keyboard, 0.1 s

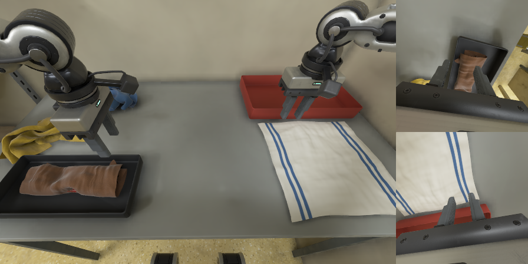R 250 305 334, 0 100 0, -100 0 0, 28. L -199 295 233, 0 100 0, 2 0 -100, 50. Base. Head 0 49. Camera 417, 0 75 66, 100 0 0

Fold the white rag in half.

B 0 0 -0.2
